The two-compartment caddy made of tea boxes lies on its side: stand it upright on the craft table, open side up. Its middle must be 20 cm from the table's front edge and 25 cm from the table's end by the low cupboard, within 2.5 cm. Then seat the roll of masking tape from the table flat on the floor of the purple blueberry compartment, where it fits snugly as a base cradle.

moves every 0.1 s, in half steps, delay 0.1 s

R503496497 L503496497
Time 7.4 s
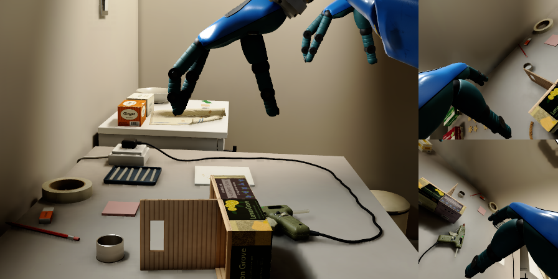C514 R564517494500600500400500509096t515488623i521606624m504606625e649414480 L508527412500600500600500491096t515512623i521394624m504394625e554502332

B500497501
B501490504
B501480509
B502469514
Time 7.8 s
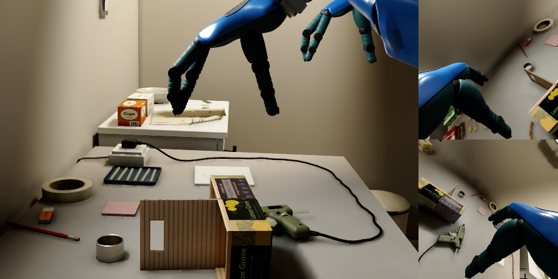C514 R564516495500600500400500509096t515488623i521606624m504606625e649414481 L508527413500600500600500492096t515512623i521394624m504394625e554502333

L501500511 B503460517
B504451521
B504444524
B505437528
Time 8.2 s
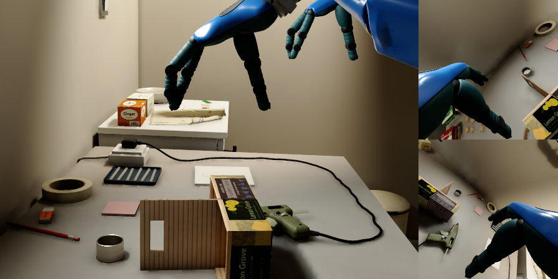C514 R556517510500600500400500502096t515488623i521606624m504606625e642414502 L505527424500600500600500498096t515512623i521394624m504394625e557502348

B506433530
B506430531
B506429531
B506429531
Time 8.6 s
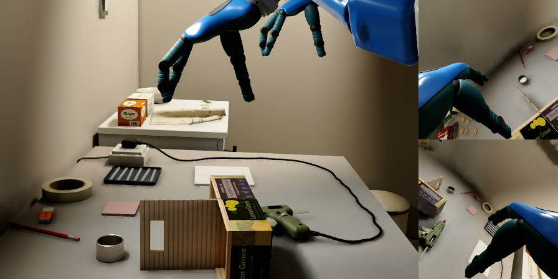C514 R546517527500600500400500495096t515488623i521606624m504606625e633414522 L502527438500600500600500505096t515512623i521394624m504394625e559502363

B506430531
R502496496 B506432530
B505436528
B505443525
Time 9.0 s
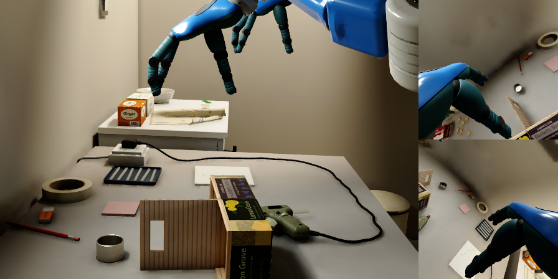C514 R532517547500600500401500486096t515488623i521606624m504606625e620414549 L496527454500600500599500514096t515512623i521394624m504394625e560502383

B504449522
B503458518
B502467515
B502478510
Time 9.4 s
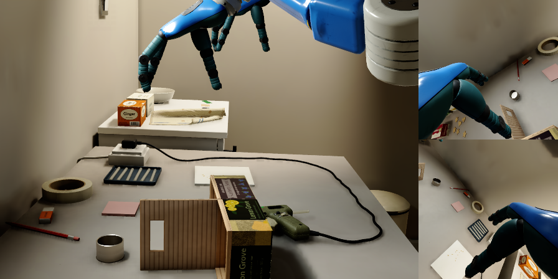C514 R522517559500600500402500480096t515488623i521606624m504606625e608413567 L491527464500600499598500520096t515512623i521394624m504394625e559502398

B501488505
hold
hold
hold
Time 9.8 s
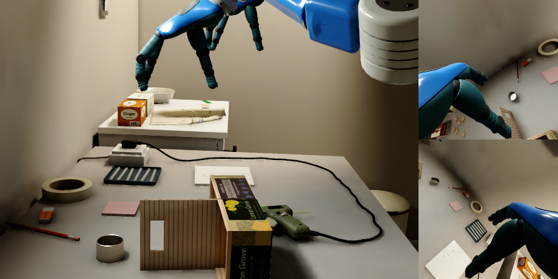C514 R520517561500600500402500479096t515488623i521606624m504606625e605413572 L490527465500600500598500521096t515512623i521394624m504394625e559502402

hold
hold
hold
R502502503 L501500502
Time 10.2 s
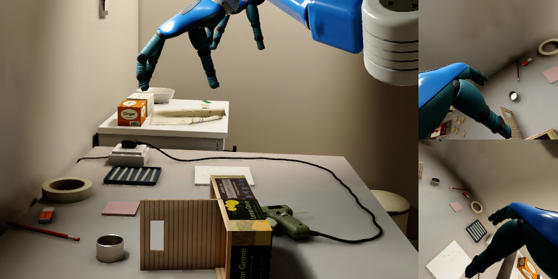C514 R520517560500600500402500479096t515488623i521606624m504606625e605414572 L490527465500600500598500521096t515512623i521394624m504394625e559502403

R503508501e498514501 L502510499e499512503
R505522497e497528499 L504524495e498526501
R504536495e498544501 L504538495e499542503
R502548496e492550503 L502548496e501548502
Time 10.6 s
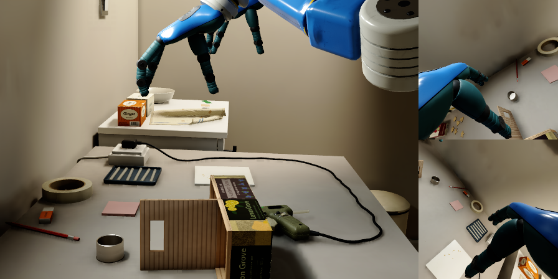C514 R520520561500600500402500479096t515488623i521606624m504606625e605416573 L490530466500600500598500521096t515512623i521394624m504394625e559504403

R501554497e490552504 L502554499e502552503
R502554499e490552504 L502554499e501552502
R503550501e495552503 L502550499e499550503
R504544500e498550501 L503546498e499548503
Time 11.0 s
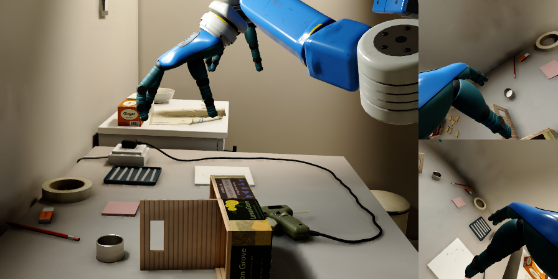C514 R520531561500600500402500479096t515488623i521606624m504606625e603425573 L490541466500600500598500521096t515512623i521394624m504394625e559514403

R503544498e498550501 L503544498e499546503
R503542498e498550501 L503542498e499546503
R503544498e498550501 L503542498e499546503
R502544499e497550502 L502544499e499546503
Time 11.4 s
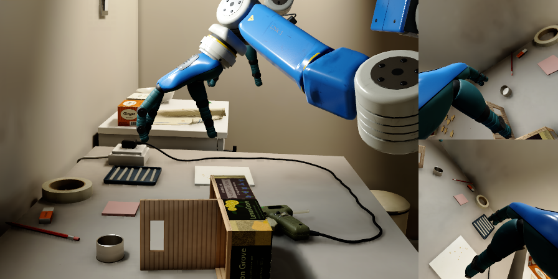C514 R520540561500600500402500479096t515488623i521606624m504606625e603434573 L490550466500600500598500521096t515512623i521394624m504394625e559523403

R502542499e498548501 L502542499e499546503
R502542499e498550501 L502544499e499546503
R503544498e498550501 L503546498e499548503
R503542498e499550503 L503542498e498546501
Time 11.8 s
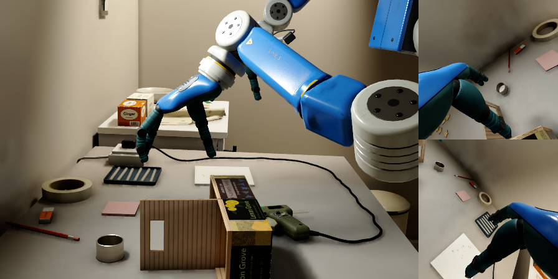C514 R520548561500600500402500479096t515488623i521606624m504606625e603443573 L490559466500600500598500521096t515512623i521394624m504394625e559532403

R503532498e504546500 L503532498e497540502
R502518499e506532498 L502516499e497526502
Re503514501
hold
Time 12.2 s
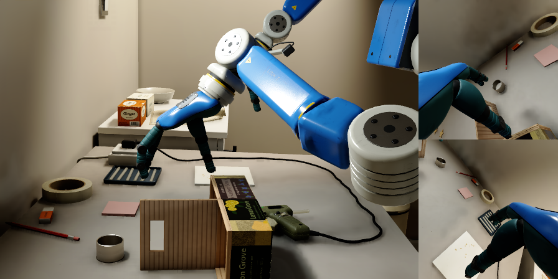C514 R520554561500600500402500479096t515488623i521606624m504606625e605451573 L490564466500600500598500521096t515512623i521394624m504394625e559539403

R503496498
hold
hold
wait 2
Re492496491
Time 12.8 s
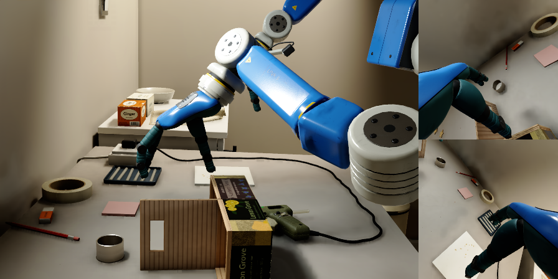C514 R520554561500600500402500479096t515488623i521606624m504606625e605451573 L490564466500600500598500521096t515512623i521394624m504394625e559539403

hold
Re488490484
hold
Rt500502501i500498501m500498500e488492489 Lt500498501i500502501m500502500
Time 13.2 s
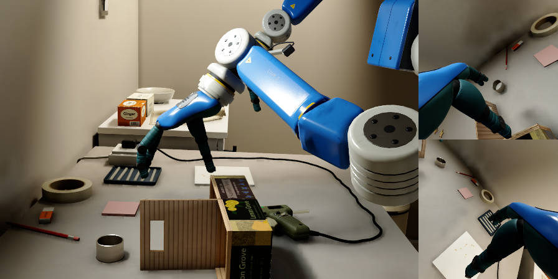C514 R520554561500600500402500479096t515488623i521606624m504606625e604450571 L490564466500600500598500521096t515512623i521394624m504394625e559539403

R486488497498500508500t500512501i500488501m500488500 L502498496500506500500t500489501i500512501m500512500e499494491
R462472496496502519500t500511501 L503496493502514499500e500492478
R435458494492502531500t500513500i500488500m500488500 L502494489503524498500t500486500i500512500m500512500
R419448495490504540500t500511500i500490500m500488500 L501494487505532497500t500488500i500510500m500512500
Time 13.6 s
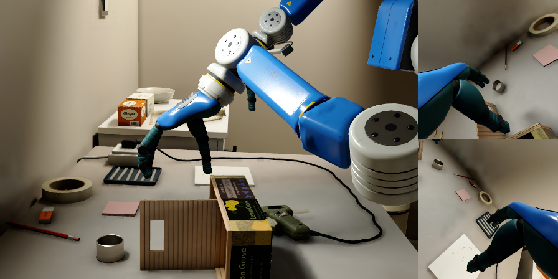C514 R516553561495600499402495479084t515497625i521595626m504597625e603450571 L490564465501600500598500518085t515503624i521405626m504403625e559538401

R408442497489506545500t500513500i500488500m500488500 L500496486505536497500t500487500i500512500m500512500
R404438502490508547500t500514500i500488500m500488500 L500494486505538497500t500485500i500512500m500512500
R404438506490512544500t500512500i500489500m500488500 L501494487505538497500t500487500i500511500m500512500
R405438511490516544500t500502500i500497500m500495500 L500494486505538497500t500489500i500512500m500512500
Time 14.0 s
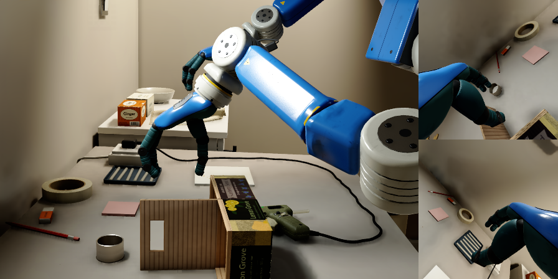C514 R499542560469595493407468484057t515511624i521582626m504584625e604460581 L490564463503600502600497496057t515489624i521418626m504417625e560539395

R405438518491522541500t501510499i500493499m500496499 L500494486505538497500t500491500i500512500m500512500
R404440524493526540500t500502500i500495500m500495500 L501494483505538497500t500493500i500506500m500505500
R404448528493530533500t500503500 L500494486505536497500t500498500i500504500m500505500
R403456531492536529500t500505500i500496500m500498500 L500496486505536497500t500497500
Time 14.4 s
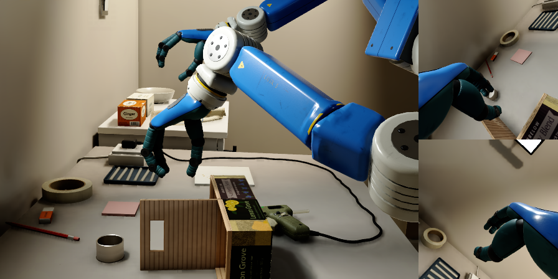C514 R479531563444583493417444497040t516520624i521574625m504576625e599471589 L490563461506600504596496471031t515477624i521431626m504430625e562539390

R409474532492542517500t501521495i500487497m500494498e434646542 L501496487505538497500t500497499i500505499m500503499
R415496526491546501500t500501500i500499500m500499500e417674529 L501494487505538497500t500499500i500501500m500501500
R426522500491538482500i500503501e401658501 L501494487505538497500t500499500
R438540466491528468500m500502501e389620471 L500494486505538497500
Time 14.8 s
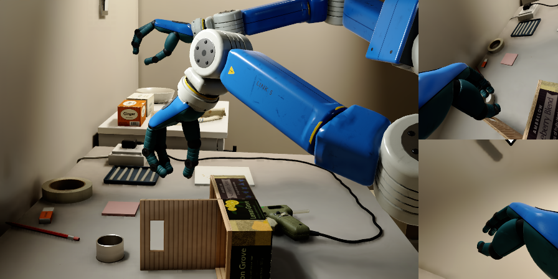C514 R461526570435575505427435521021t516532622i521565624m504570624e587494595 L490563458509599505586495449025t515473624i521434625m504433625e562539387

R456548438493516459500e395582458 L501494483505538497500
R471546421494508457500e407552450 L501494483505536497500
R486542412495498456500 L502494485505536497500
R496540405495490456500 L503492486505538497500
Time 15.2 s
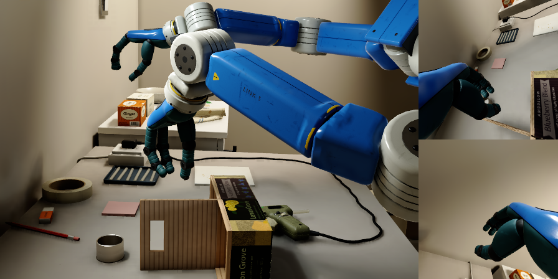C514 R452537560459591507416459535036t515522624i521572626m504572625e565513587 L490562456513599506569495428026t515474624i521433626m504432625e562537387

R496546405496484457500 L502492489505538497500
R491560411496482460500 L501494487505538497500
R477578427496484467500 L501494487503538498500
R464592447498486475500 L501496487503538498500
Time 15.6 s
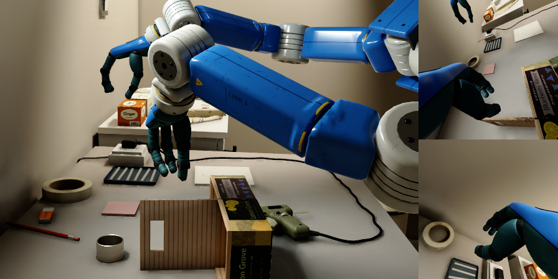C514 R451545544482598503406482528036t515521624i521572626m504572625e555516579 L490561454516599505552496414026t515474624i521433626m504432625e560535389

R455604467498488482500 L501494487505538497500
R452606476499488487500 L501494487505536497500
R453602482498490489500 L502494489503534498500
R455598481500490488500 L502496489503532498500e481458533
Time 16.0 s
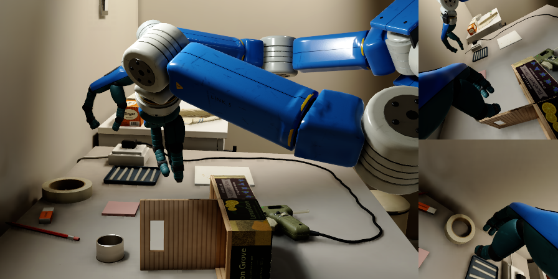C514 R444564537496600500402496520036t515521624i521572626m504572625e546524567 L490561451520598504529498404026t515474624i521433626m504432625e558531394

R463582486499492491500 L502494492503528498500
R471562488501494494500 L501496490502522499500
R484536494501496497500 L503496493502514499500
R494514494
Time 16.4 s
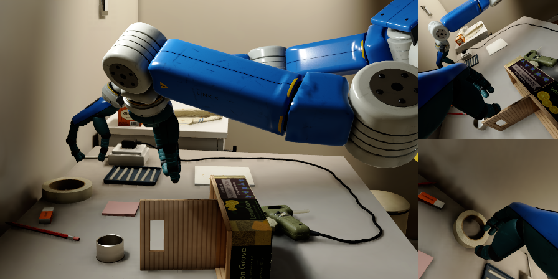C514 R436581534503600499401503514036t515521624i521572626m504572625e540529555 L489561450521598502511500401026t515474624i521433626m504432625e555525399

R502500499
hold
hold
hold
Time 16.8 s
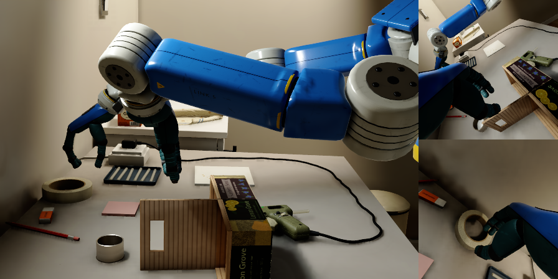C514 R435584533504600500401504513036t515521624i521572626m504572625e539530552 L489561450522598502508500400026t515474624i521433626m504432625e555524400

hold
R503494498 L505496497
R505492497 L508494495
hold
hold
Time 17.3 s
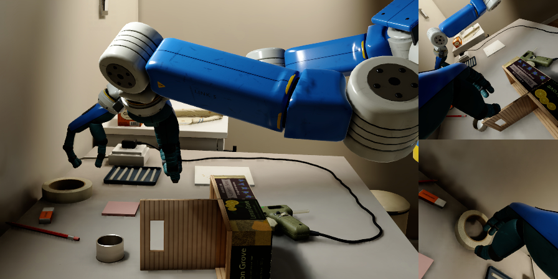C514 R435583533504600500401504513036t515521624i521572626m504572625e539530552 L490560449522598502508500400026t515474624i521433626m504432625e555524400

hold
R502512489 L509522492498498501500
R503530482 L515548486
R503546479 L524580485499498498500
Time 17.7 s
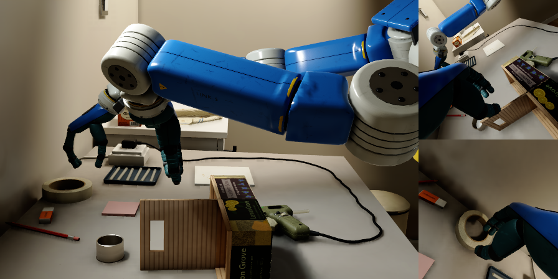C514 R435585532504600500401504513036t515521624i521572626m504572625e539530552 L491563449522598501509500400026t515474624i521433626m504432625e555525399

R501550487 L525594491
R503548493 L525592498
R503540498 L520574502
R504528500 L515552502
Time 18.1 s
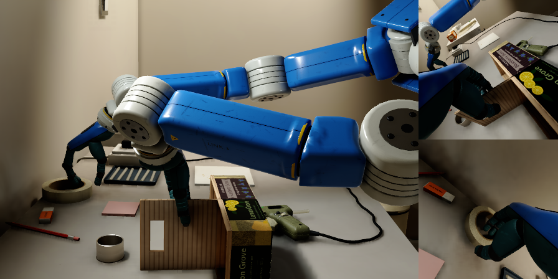C514 R435594530504600500401504513036t515521624i521572626m504572625e539534549 L494579447523597502509500400026t515474624i521433626m504432625e559536395

R503520501 L512538500
R503512498 L509520499
hold
hold
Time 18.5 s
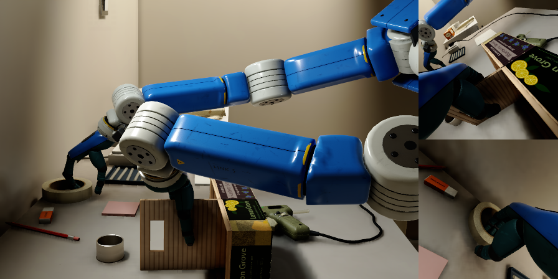C514 R435599530504600500401504513036t515521624i521572626m504572625e539536547 L496586447522597501509499400026t515474624i521433626m504432625e561541395

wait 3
Rt500505500i500493499m500495500 Lt500495500i500506500m500505500
hold
Rt500505500i500494500m500495500 Li500506500m500505500
Rt500504500i500496500m500495500 Lt500496500i500506500m500506500
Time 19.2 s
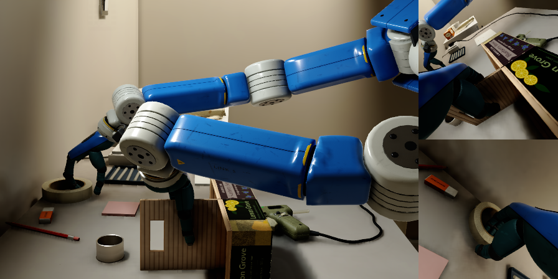C514 R435599530504600500401504513027t515525624i521566625m504568625e539537547 L496586447522597501509499400018t515470624i521438626m504437626e561541395

Rt500504500i500496500m500495500 Lt500496500i500506500m500505500
Rt500504500i500495500m500495500 Lt500496500i500506500m500506500
Rt500504500i500495500m500495500 Lt500496500i500507500m500506500
Rt500504500i500495500m500495500 Lt500496500i500506500m500506500
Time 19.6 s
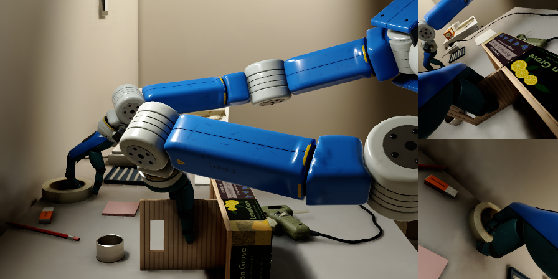C514 R435599530504600500401504513019t516529624i521562625m504563625e539537547 L496586447522597501509499400008t516466624i521443626m504442626e561541395

Rt499500500i500498500m500499500 Lt499496500m500506499
Rt500507498i500496498m500498499 Lt500499500i500504499m500501500
Rt501515495i499492497m500497498 Lt500492497i499507497m500502498
Rt502521493i499489495m500494497 Lt501485494i499511495m500504497
